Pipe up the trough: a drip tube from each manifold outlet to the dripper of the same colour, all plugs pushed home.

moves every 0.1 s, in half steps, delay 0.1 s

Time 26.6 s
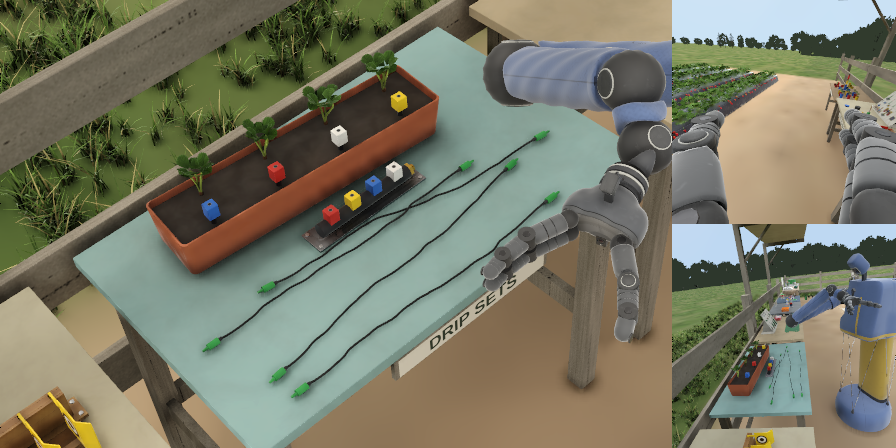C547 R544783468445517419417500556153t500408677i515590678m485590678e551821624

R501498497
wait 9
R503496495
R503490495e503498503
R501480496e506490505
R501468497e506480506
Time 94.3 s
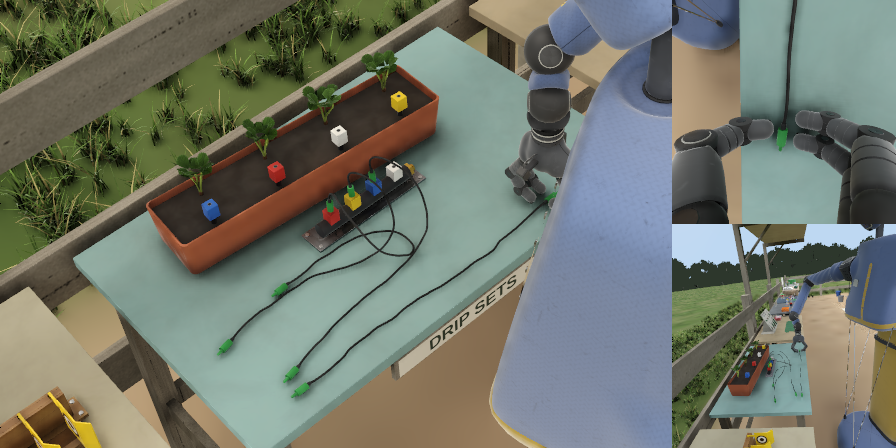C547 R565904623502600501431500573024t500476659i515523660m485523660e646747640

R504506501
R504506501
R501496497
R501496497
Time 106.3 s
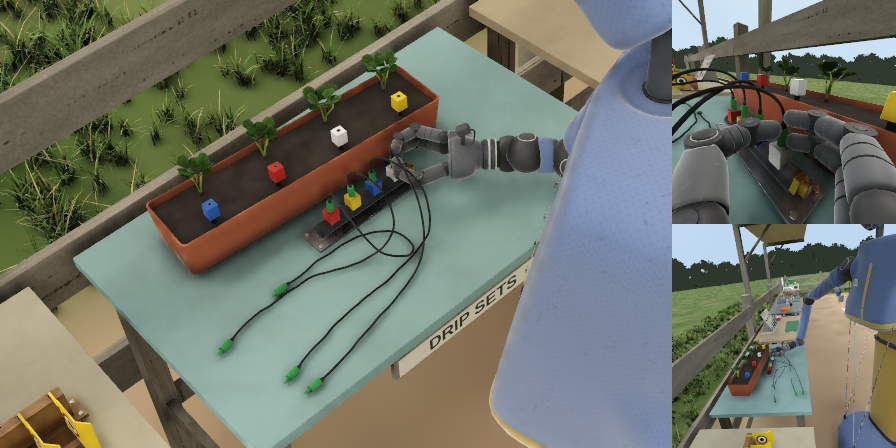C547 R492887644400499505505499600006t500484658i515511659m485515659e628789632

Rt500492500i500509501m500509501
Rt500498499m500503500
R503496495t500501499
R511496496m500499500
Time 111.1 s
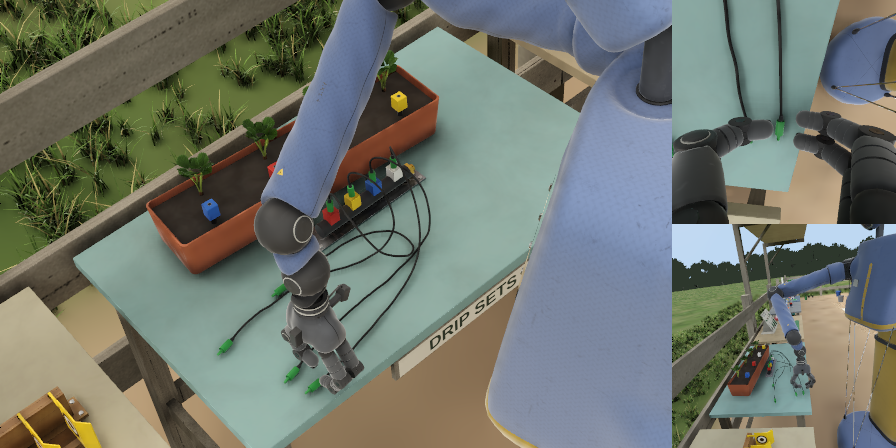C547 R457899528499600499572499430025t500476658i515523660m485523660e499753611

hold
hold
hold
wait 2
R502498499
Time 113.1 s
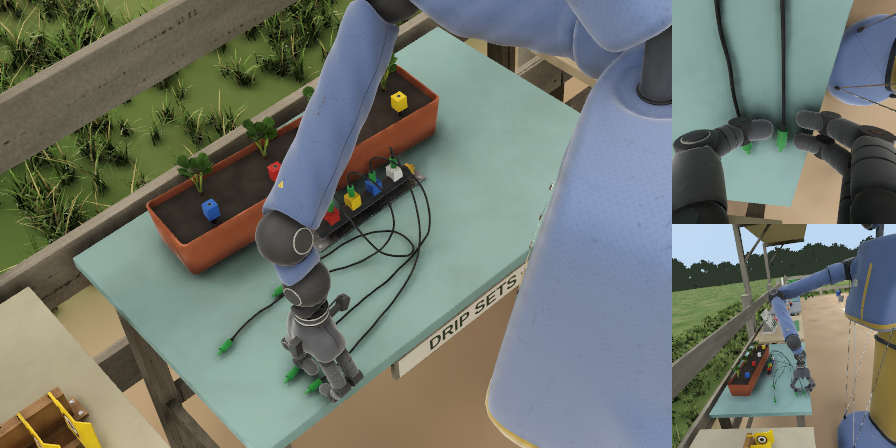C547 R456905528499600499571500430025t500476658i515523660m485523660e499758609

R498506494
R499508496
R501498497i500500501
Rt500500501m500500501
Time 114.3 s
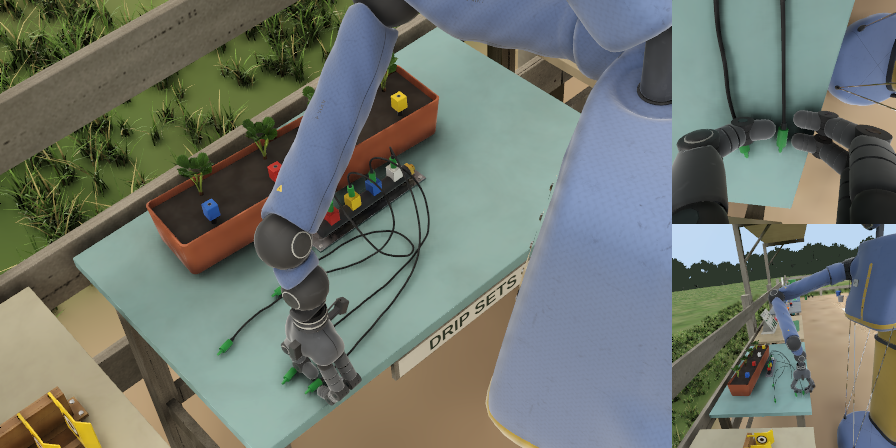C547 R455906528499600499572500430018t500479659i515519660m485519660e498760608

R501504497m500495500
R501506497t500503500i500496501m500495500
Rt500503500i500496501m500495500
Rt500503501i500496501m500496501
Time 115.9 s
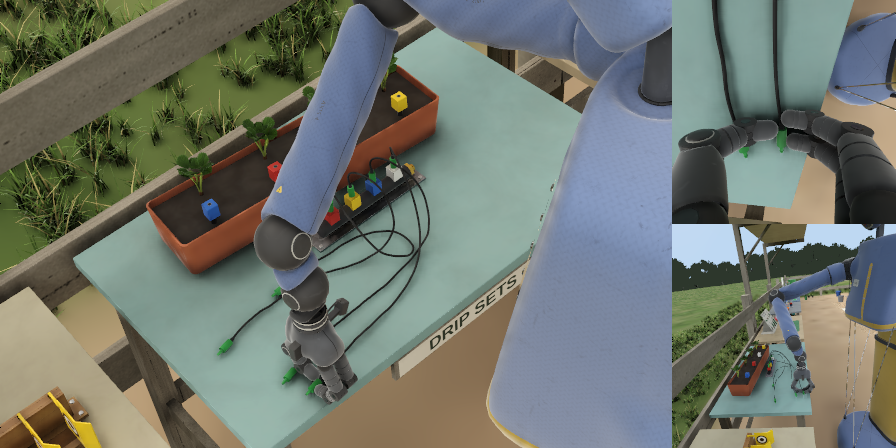C547 R455906527499600499571500430006t500482658i515506659m485514660e498760608

Rt500508497i500495498m500494498
hold
hold
Ri500494498
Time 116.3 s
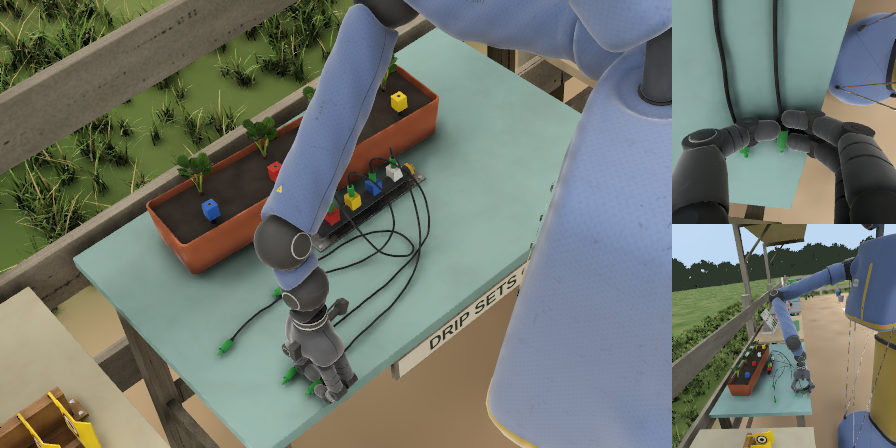C547 R455906527499600499572500430003t500484658i515506659m485514659e498760608

hold
hold
R502494499
R503480501500502500500
R501454502500508500500i500495498
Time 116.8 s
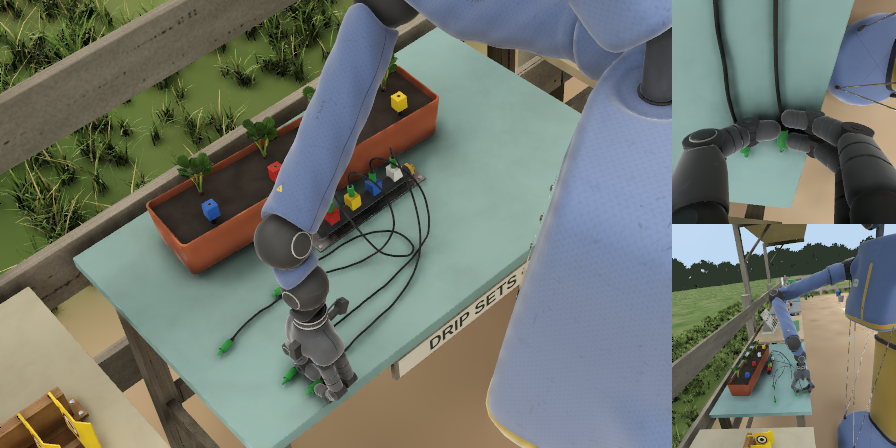C547 R455905528499600499571500430003t500485658i515506660m485513660e498760609

R501428504500518500500t500505498
R502402508500536500500e512446525
R504386513500552500500t500506498i500494497e518438530
R503378516500564500500t500507497m500494497e523436533
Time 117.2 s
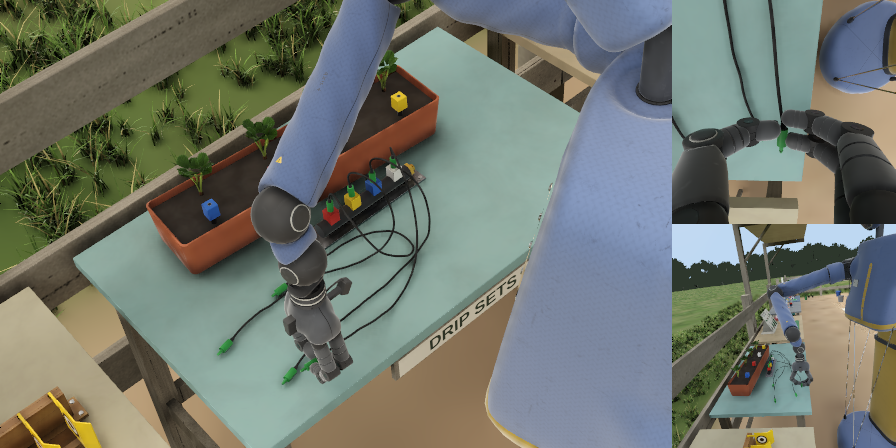C547 R455892529499600499561500421003t500485658i515506660m485513660e500752613

R504378518499574498500i500493496m500493497e527440533
R505386523499578498500e529444531
R505394530499580498500e533448531
R508402544499584498500e543452535
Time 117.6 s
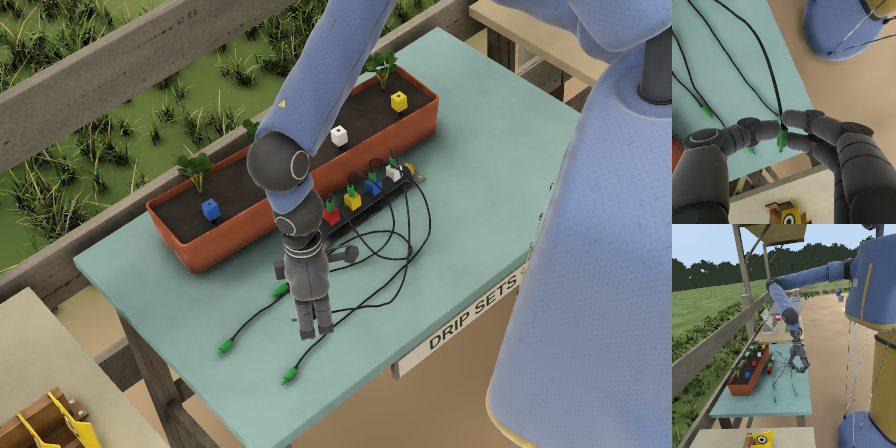C547 R456865535498600500508500400002t500485658i515506660m485513660e506739620

R509412556499584498500e553454540
R511428568499584498500e559460542
R513444575499586498500e564464543
R513460582496586495500
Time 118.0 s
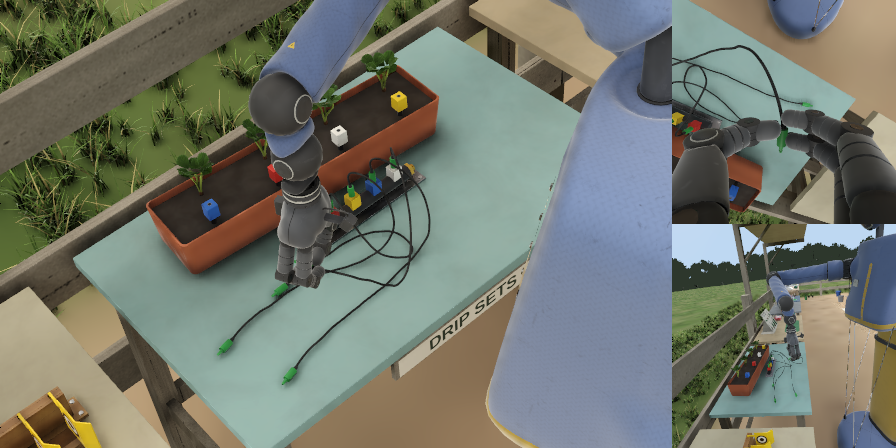C547 R458850545498600501456500410002t500485658i515506660m485513660e516729628

R512470584491582492500
R513484588484582488500
R513490588477578486500
R515496586469576489500e622512547
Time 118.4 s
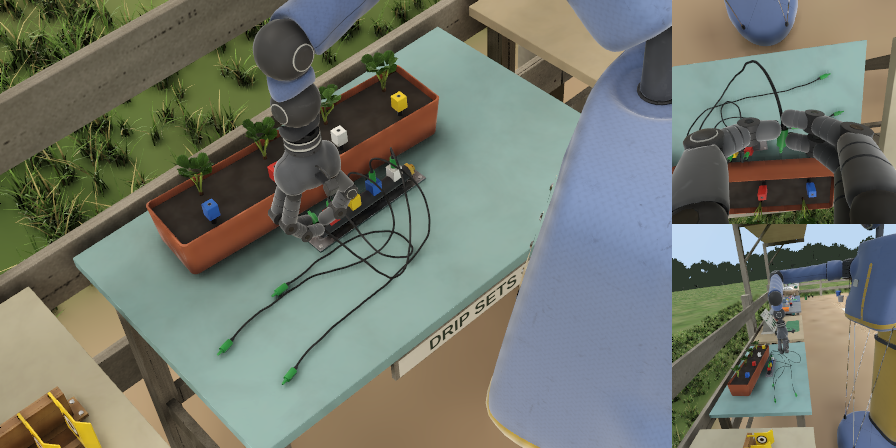C547 R461843565503600492409499458002t500485658i515506660m485513660e534727638

R515498588465576494500
R516496585462574499500
R519500580461572504500
R518500576461568510500
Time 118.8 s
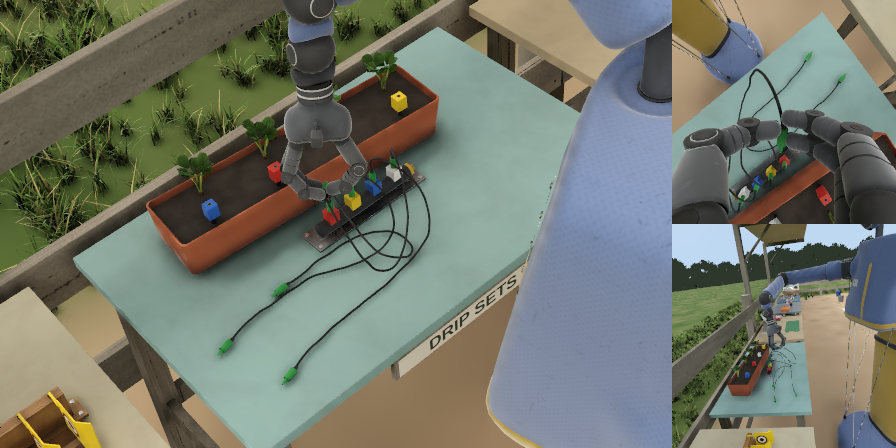C547 R463843581498595470400500505002t500485658i515506660m485513660e561732647

R517500574463566516500e670542513
R517500572464564520500
R518500570466564525500
R520500571466564532500
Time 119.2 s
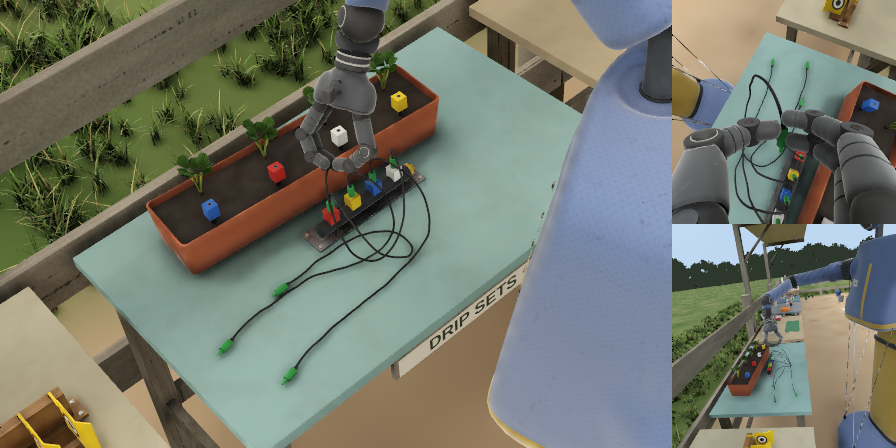C547 R466843598467582452417500556002t500485658i515506660m485513660e595740651

R521502573469564535500
R521502573473564540500e647518466
R518502570478562543500e621516466
R518502570482560543500
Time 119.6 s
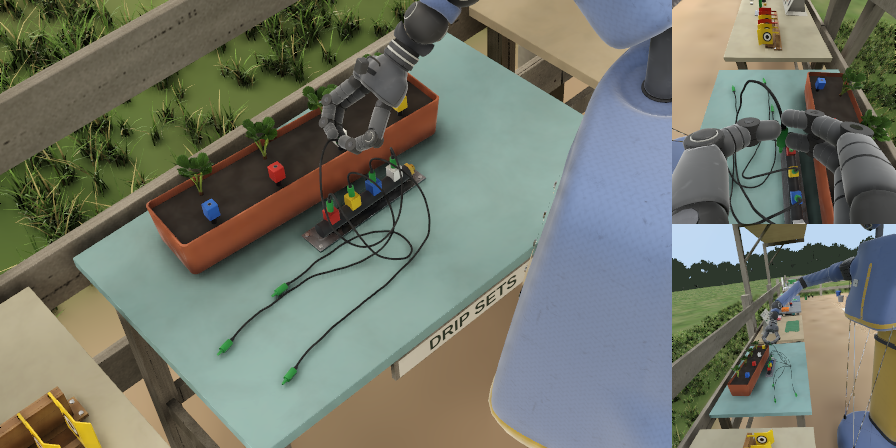C547 R469844615430560461451499587002t500485658i515506660m485513660e628746646

R515504569487558544500
R516506570491558545500
R517510574497558545500
R516518577502556546500
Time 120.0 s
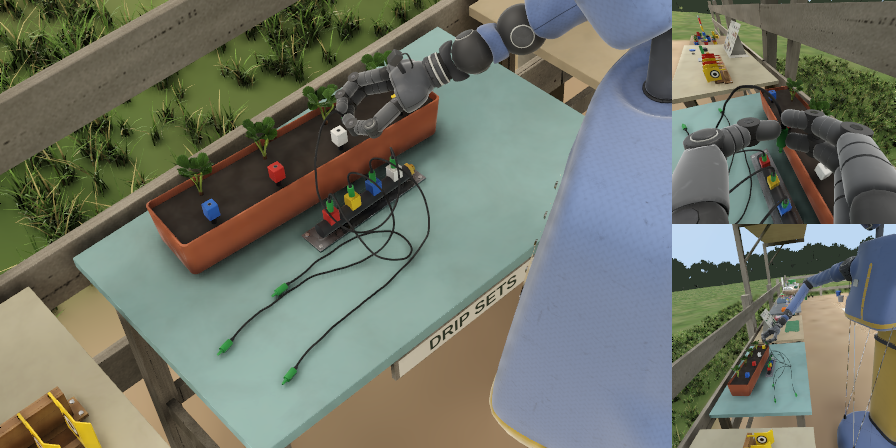C547 R471844629408537486484499599002t500485658i515506660m485513660e643751640

R508534577506556544500
R496552568506552538500e434622485
R481560546505538528500e426616484
R472554524505524517500e434594485
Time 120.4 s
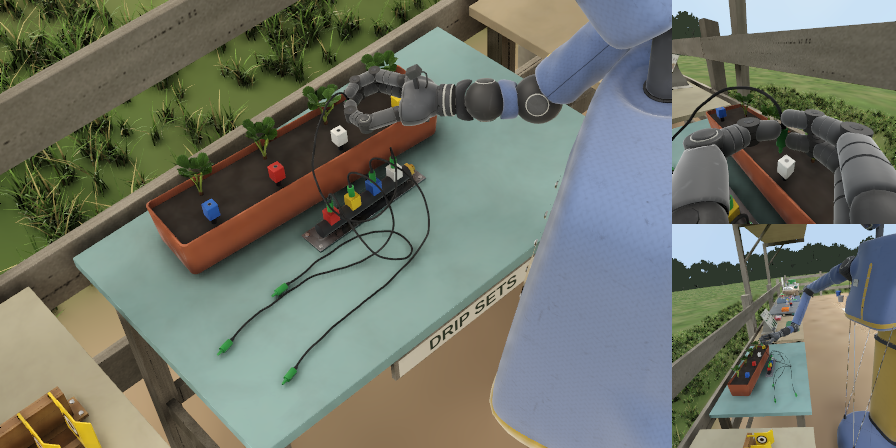C547 R473852648403507525525499597002t500485658i515506660m485513660e637768637

R473540508
R481520500
R490506495501504502500i500494497m500494497
Rt500505498i500495498m500495498
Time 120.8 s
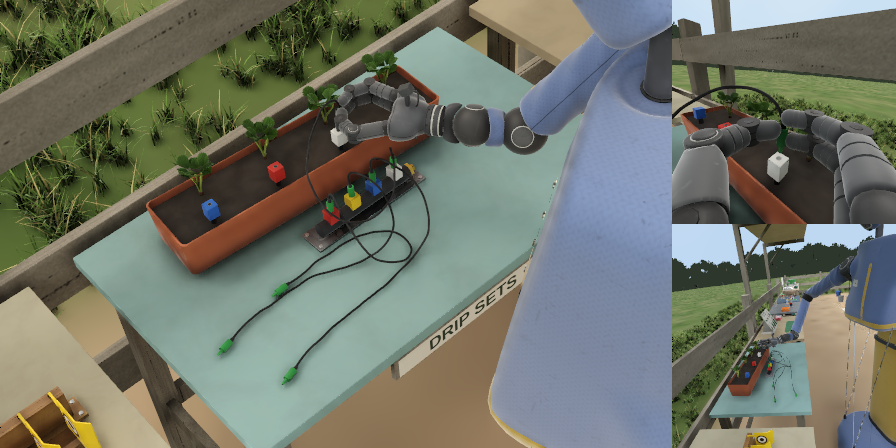C547 R468859652405502532532499595002t500485658i515506660m485513660e628781635

hold
hold
Rt500503499i500496498m500496499
hold
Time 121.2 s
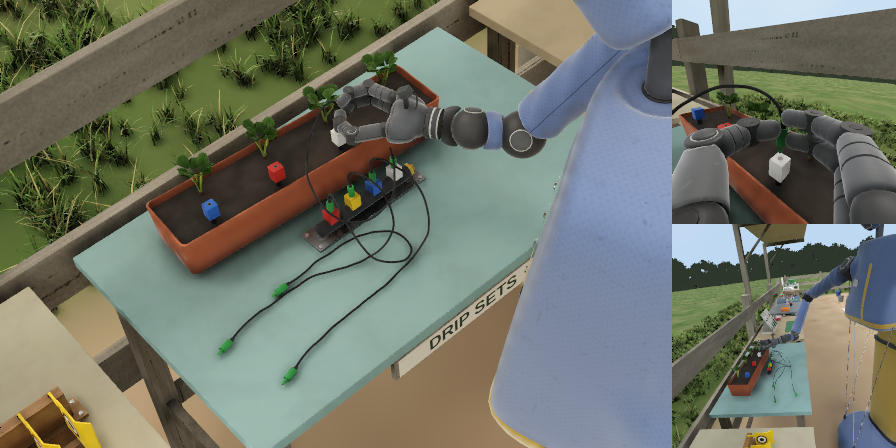C547 R468859651405501533533499595002t500485659i515506661m485512661e627782635

hold
R501496496t500505498i500496498m500496498
Rt500506497i500495497m500495497
hold
Rt500506497
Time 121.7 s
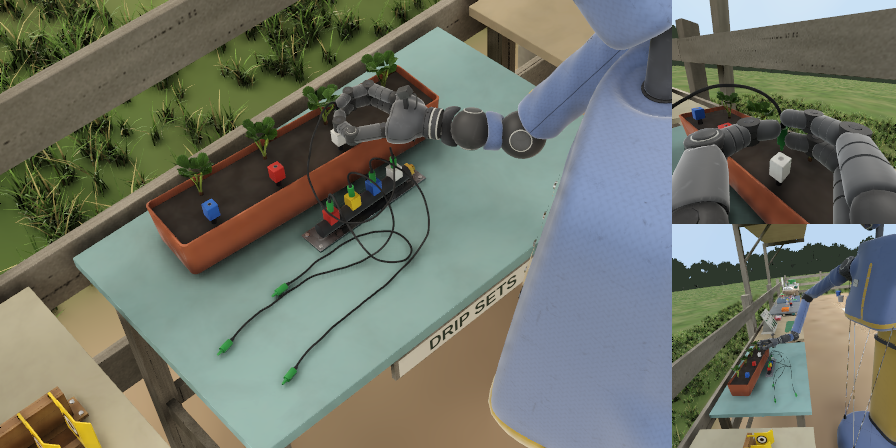C547 R468859651405501533533499595002t500485659i515505661m485512661e627782635

Rt500507497i500494497m500494497
R499500496t500507496i500494496
R499504496t500508496i500493496m500493497
R499506496502500499500t500508495m500493496
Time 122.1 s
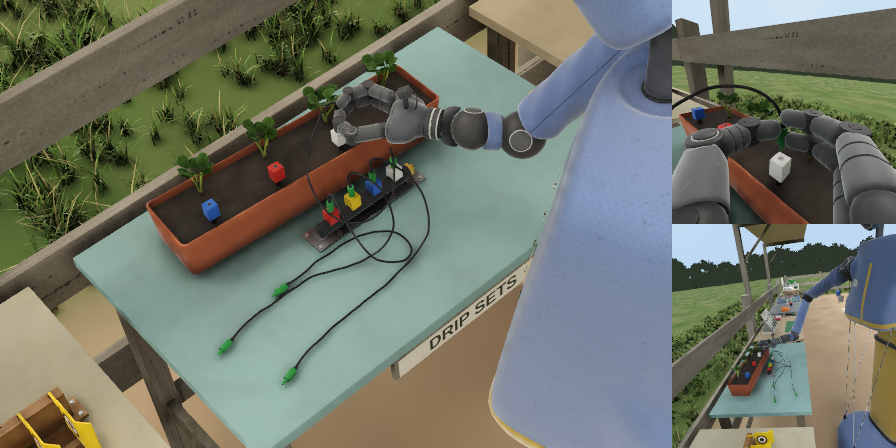C547 R468859651405501533533499595001t500485659i515505661m485512661e627783635

R499506498t500509495m500492496
R499506498501498497500i500492496
R499506498t500510494i500492495m500491495
R499506498
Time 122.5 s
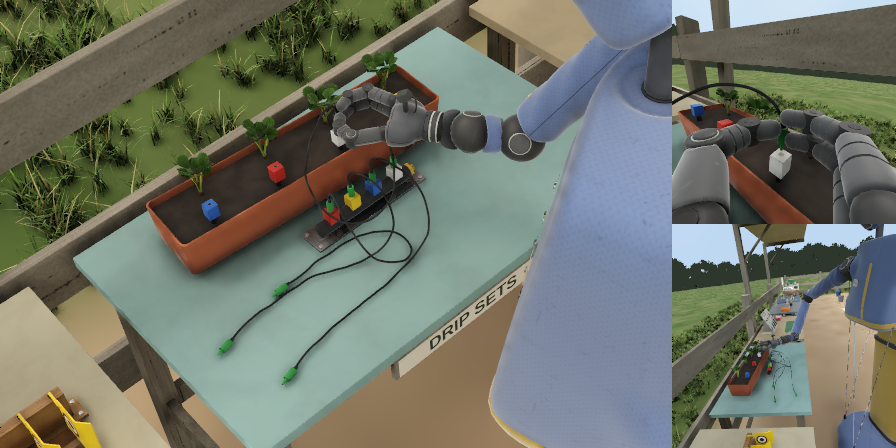C547 R468861651405502532532498595001t500485659i515504661m485512661e627784635

R499508496502500499500t500511494i500492495m500490495
R499504498t500511493i500491494
R497502499t500512493
R497500499m500489494
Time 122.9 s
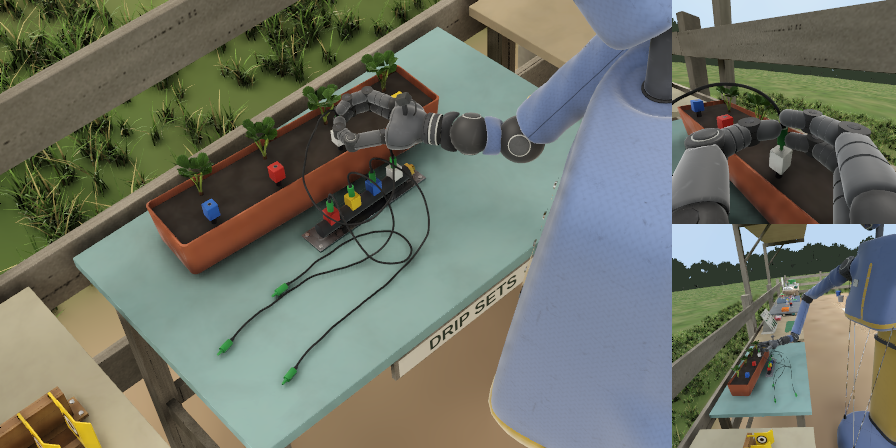C547 R467864651405502532532497595000t500485659i515504661m485512661e626785634

R497500497t500513492i500490494
R497500499m500488494
R497500499
R497500499t500514491i500489493m500487493
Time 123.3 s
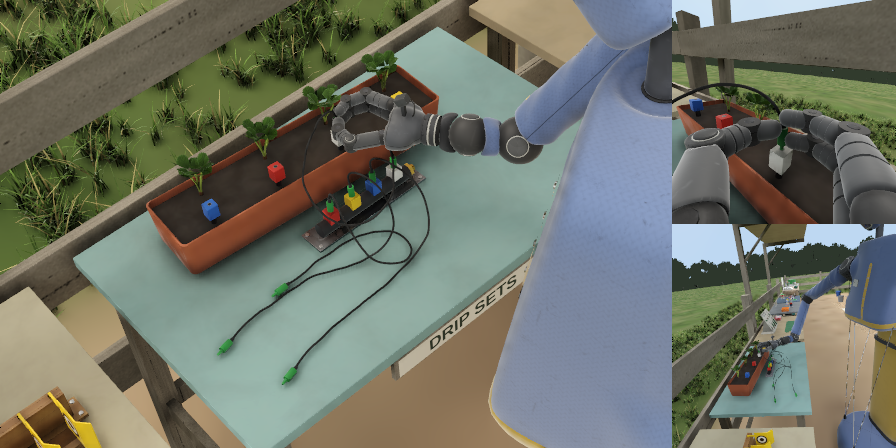C547 R467864651405502532532497595000t500486659i515504661m485512661e625785634

R496502499t500515491
R496504499
R501496497t500515490i500488492m500486493
Rt500516490
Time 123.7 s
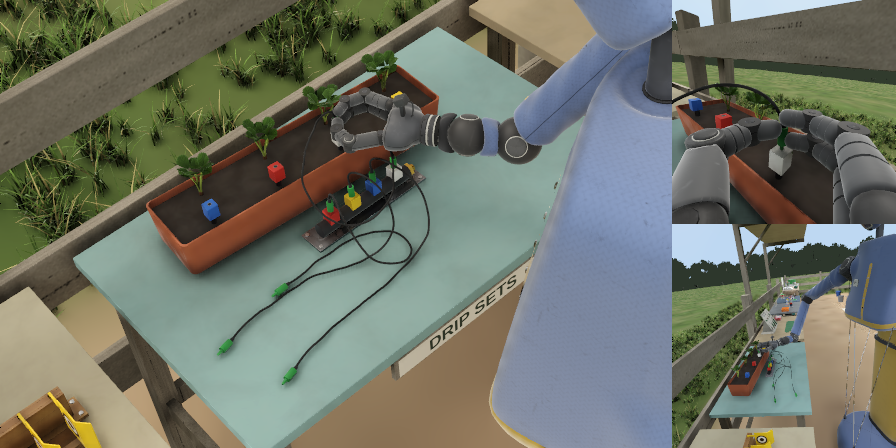C547 R466864652405502532532497595000t500486659i515504661m485512661e625786634

Ri500487491m500486492
Rt500517489m500485492
hold
hold
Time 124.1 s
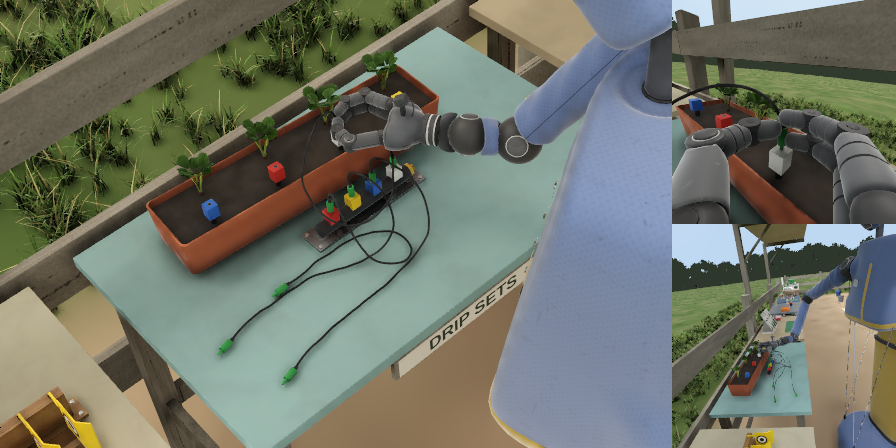C547 R466864651405503532532497595000t500486659i515503661m485512661e625785634

Rt500518488i500486491m500484491
hold
Rt500519487i500486490m500483490
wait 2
Rt500520486i500485490m500482490
hold
R501500497t500521485i500485489m500481489
R503500497
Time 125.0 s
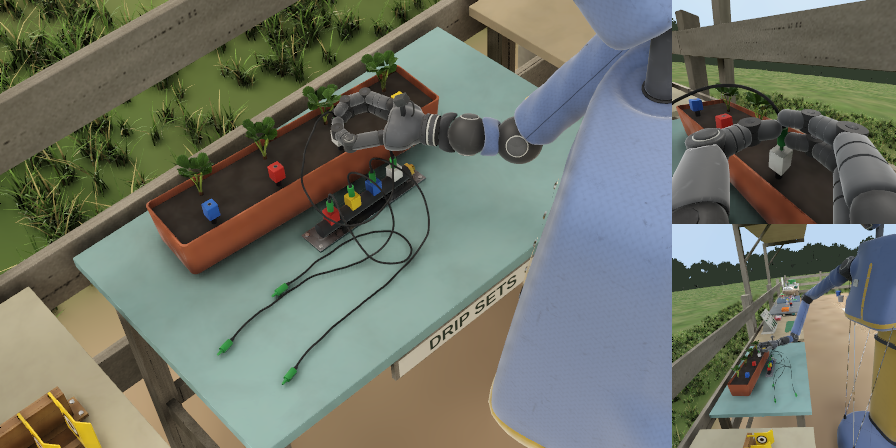C547 R466864651405502532532497595000t500486660i515502660m485512661e625785634

R505502496t500522484i500484488m500481488
R505504496
R505504496
R506506494t500523483m500479487
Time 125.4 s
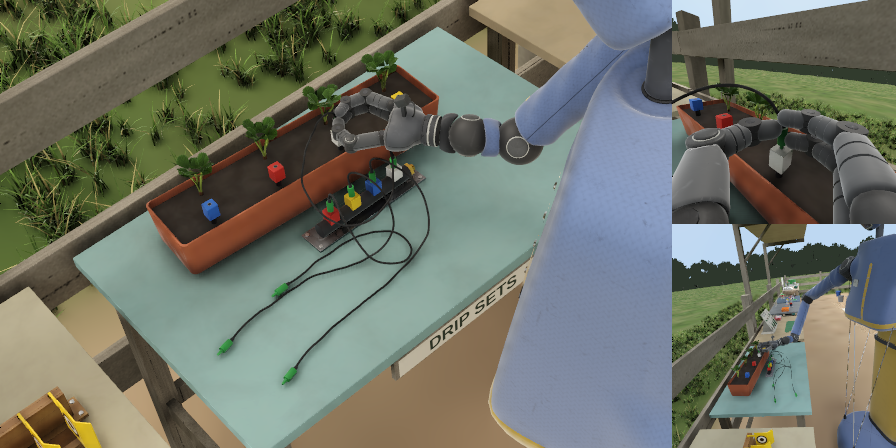C547 R467865651405502532532497595000t500486660i515502660m485512661e625786634

R506508494
R505512494t500524482i500483487m500478486
R503512495
R505516494
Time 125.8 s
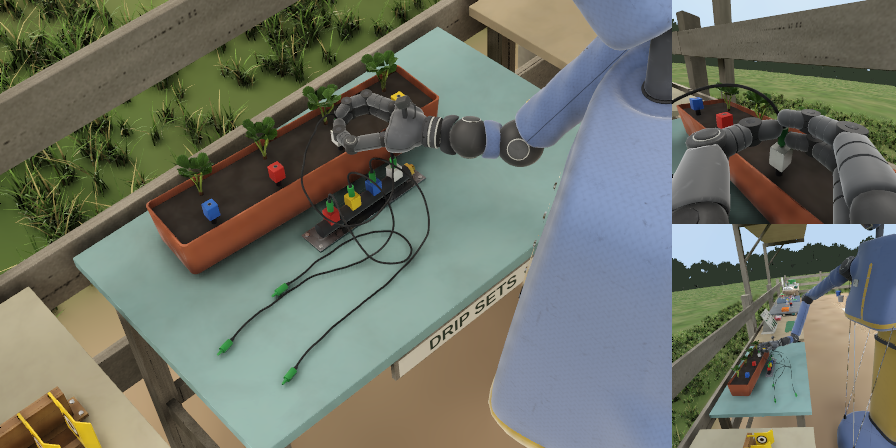C547 R467865651405501532532497595000t500486660i515502660m485512662e625787634

R505520494
R504522492
R504524492
R504528492
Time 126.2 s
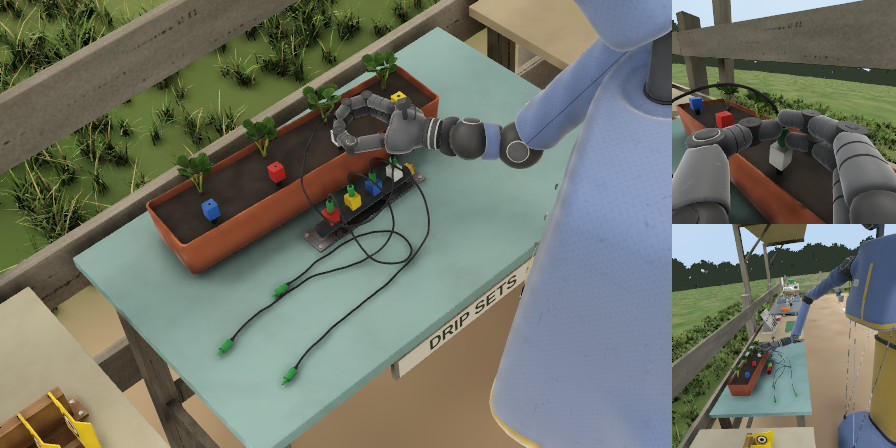C547 R467866651405501532532497595000t500486660i515502660m485512662e625787633

R504526492
R504530492
R504534492
R504538492
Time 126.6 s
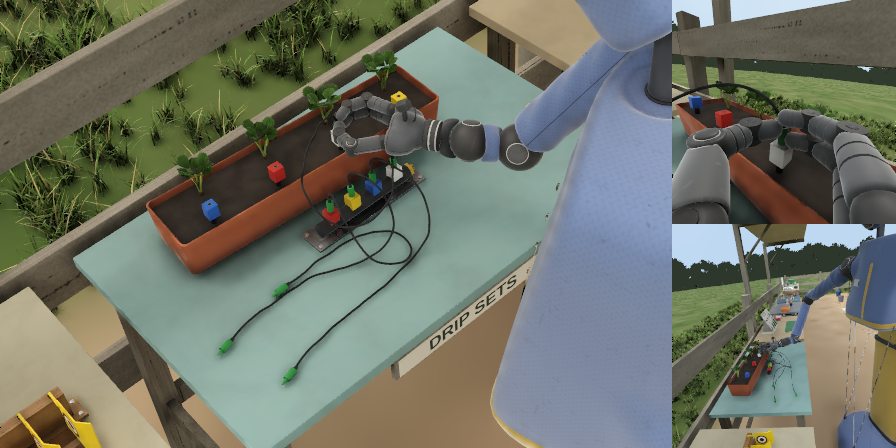C547 R467867651405501532532497595000t500487660i515502660m485512662e624788633

R500498500500500500500
hold
R497500499
hold
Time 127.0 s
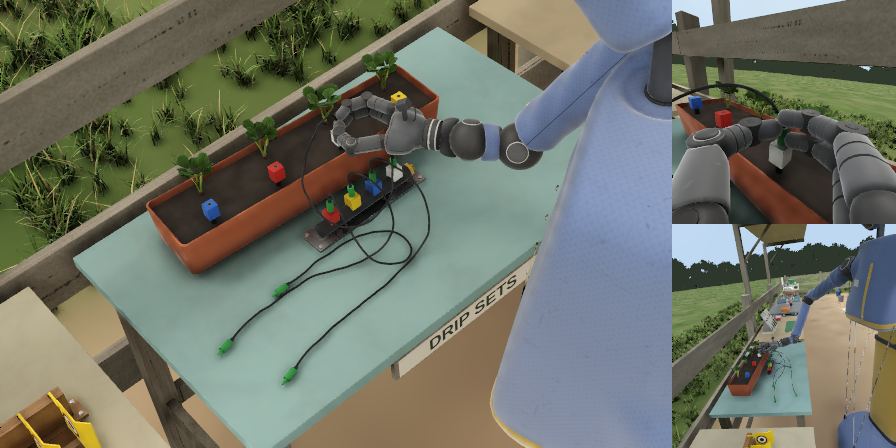C547 R467867652405501532532497595000t500486660i515502660m485512661e625789633

hold
hold
R499498496t500522483i500485488m500480487
Rt500511491i500498495m500491493
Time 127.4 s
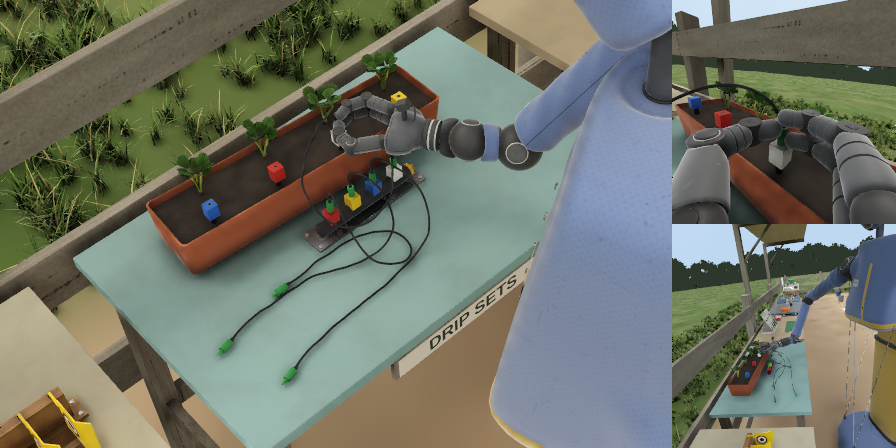C547 R467867652405501532532497595000t500486660i515502660m485512661e625789633

Rt500497497i500514499m500505497
Rt500489500i500516500m500511499
R501498497t500488502i500519501m500511500
Rt500491501i500511501
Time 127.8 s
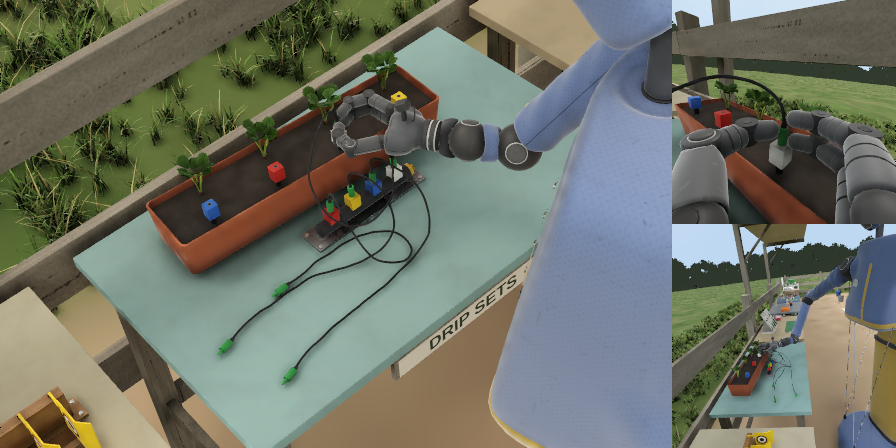C547 R466867652405501532532497595014t500480659i515515659m485518659e625789633

Rt500498499m500503500
R503496495
R510494493m500499500
R522494489i500499500
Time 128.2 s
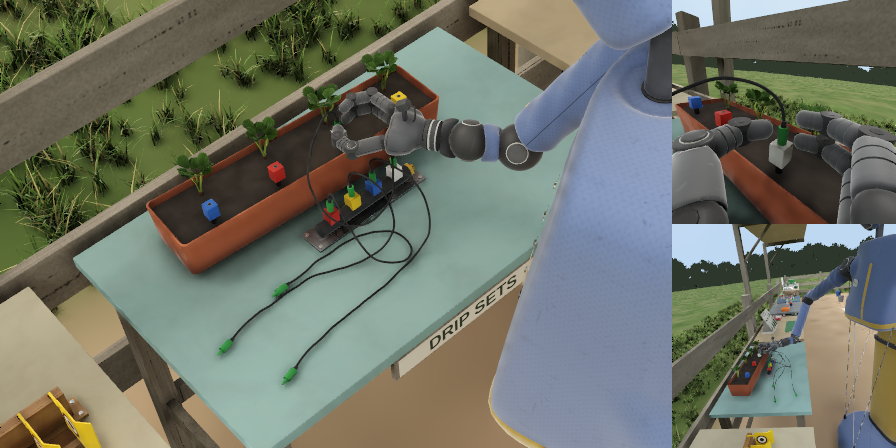C547 R467867651405501532532497595025t500476658i515523660m485523660e625789633

R541490485499494498500
R560482479499486496500e545448511
R578466473499472490500
R581452466498458486500
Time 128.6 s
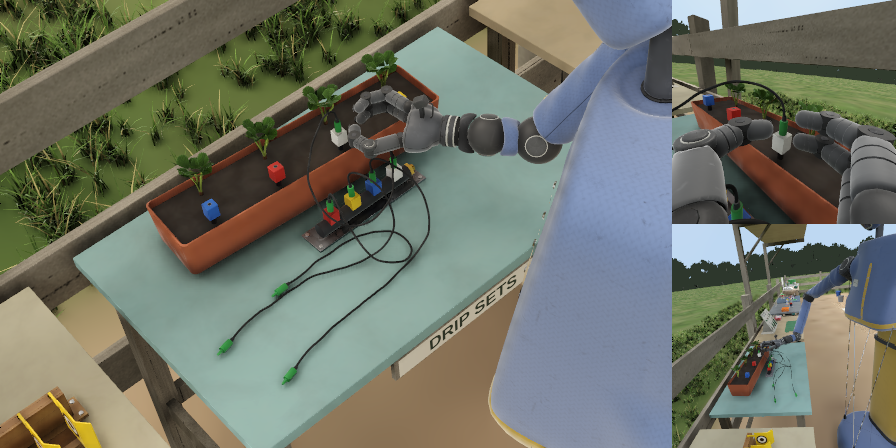C547 R477864648403503526526497597024t500476658i515522660m485522660e631783634

R557426467498448482500
R524404469500442479500
R499398469502440479500
R489406466503440478500
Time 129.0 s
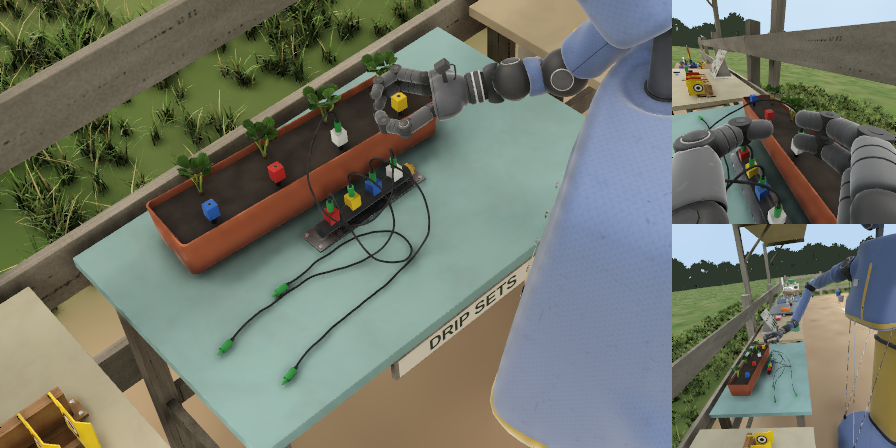C547 R486852642401514496495497600024t500476658i515522660m485522660e646759637

R483420459505442477500
R476432451508442479500
R472444440508440479500e445478526
R468456432510440480500e417484535
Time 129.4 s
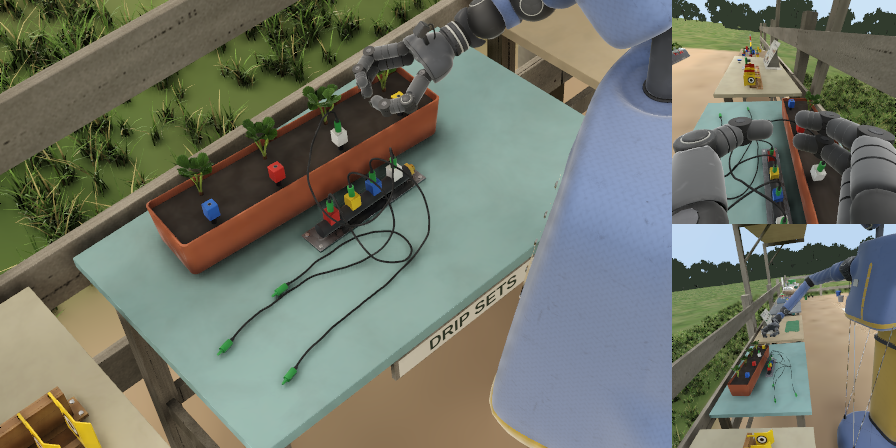C547 R482835631416530455452497588024t500476658i515522660m485522660e648746639

R465466429513438481500
R464474425515436483500
R462480426518438484500
R464486425519440486500
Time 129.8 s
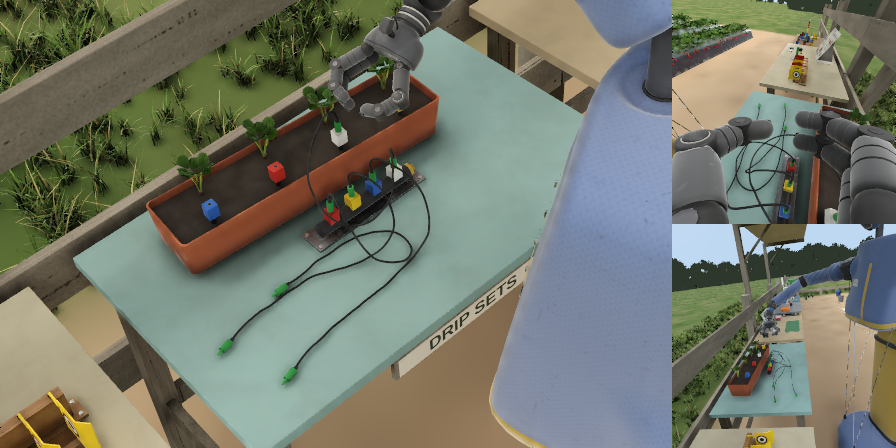C547 R477830618440541431424497565024t500476658i515522660m485522660e630743645

R466488427519440488500
R466490427520440490500
R467492429520440491500
R467494429523442495500
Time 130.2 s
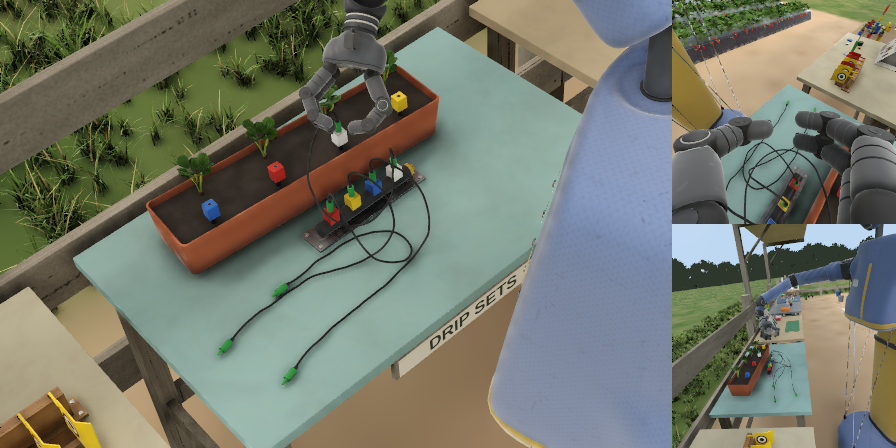C547 R471829602479556420403497524024t500476658i515522660m485522660e599738651

R466494427524440497500
R468494426523440499500
R468494426521440502500e323430458
R469494424522440503500e330428447
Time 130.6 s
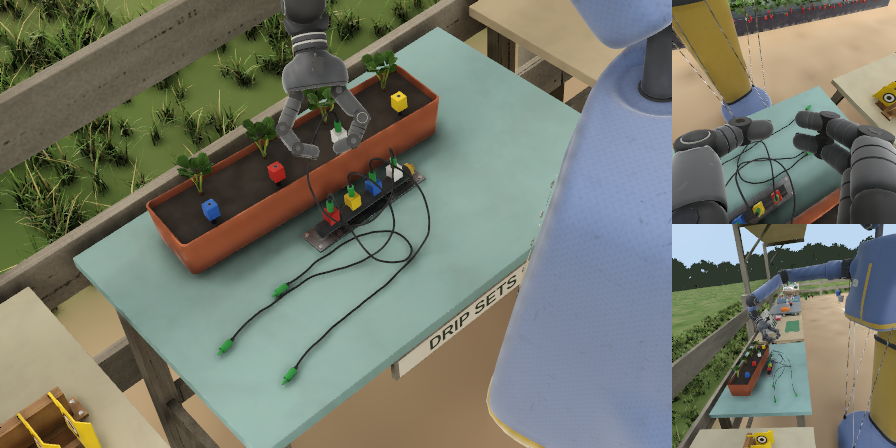C547 R466829590508566426401497487024t500476658i515522660m485522660e564726648

R468494420523436505500e333450438
R467496416524434509500e346476431
R465502410523430514500e352474423
R463504403523424518500
